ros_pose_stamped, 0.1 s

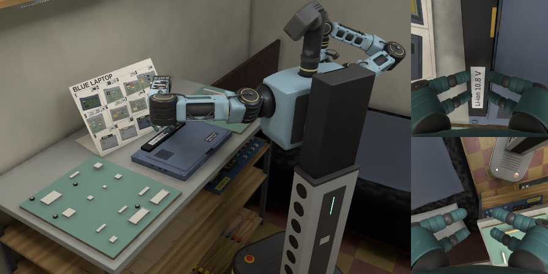R 301 -284 1036, 0 0 -100, -25 97 0, 34, tips 19 -25 110, 19 25 109, -19 25 109, -19 -25 110. L 437 394 870, 2 2 -100, -85 -52 -3, 22, tips 19 18 109, 19 -20 110, -19 -20 110, -19 19 110. Base. Camera -903 910 1740, 75 -40 -53, -47 -88 0
right_pose: {position: {x: 0.3008, y: -0.2841, z: 1.0365}, orientation: {x: -0.126, y: 0.992, z: -0.002, w: 0.001}}
right_gripper: {position: 0.0343}
right_thumb: {thumb_x: 0.0186, thumb_y: -0.0255, thumb_z: 0.1099}
right_index: {index_x: 0.0186, index_y: 0.0250, index_z: 0.1092}
right_middle: {middle_x: -0.0186, middle_y: 0.0250, middle_z: 0.1092}
right_ring: {ring_x: -0.0186, ring_y: -0.0254, ring_z: 0.1097}
left_pose: {position: {x: 0.4371, y: 0.3943, z: 0.8705}, orientation: {x: -0.872, y: 0.490, z: -0.002, w: 0.015}}
left_gripper: {position: 0.0219}
left_thumb: {thumb_x: 0.0186, thumb_y: 0.0180, thumb_z: 0.1093}
left_index: {index_x: 0.0186, index_y: -0.0201, index_z: 0.1099}
left_middle: {middle_x: -0.0186, middle_y: -0.0198, middle_z: 0.1100}
left_ring: {ring_x: -0.0186, ring_y: 0.0191, ring_z: 0.1096}
base: {forward: 0.0000, left: 0.0000, turn_left: 0.000}

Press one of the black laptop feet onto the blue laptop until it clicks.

right_pose: {position: {x: 0.3008, y: -0.2842, z: 1.0363}, orientation: {x: -0.126, y: 0.992, z: -0.002, w: 0.001}}
right_thumb: {thumb_x: 0.0186, thumb_y: -0.0253, thumb_z: 0.1098}
right_index: {index_x: 0.0186, index_y: 0.0258, index_z: 0.1093}
right_middle: {middle_x: -0.0186, middle_y: 0.0258, middle_z: 0.1093}
right_ring: {ring_x: -0.0186, ring_y: -0.0253, ring_z: 0.1096}
left_pose: {position: {x: 0.4005, y: 0.4203, z: 0.8709}, orientation: {x: -0.889, y: 0.457, z: 0.011, w: 0.018}}
left_gripper: {position: 0.0149}
left_thumb: {thumb_x: 0.0186, thumb_y: 0.0156, thumb_z: 0.1078}
left_index: {index_x: 0.0186, index_y: -0.0150, index_z: 0.1074}
left_middle: {middle_x: -0.0186, middle_y: -0.0153, middle_z: 0.1075}
left_ring: {ring_x: -0.0186, ring_y: 0.0146, ring_z: 0.1072}
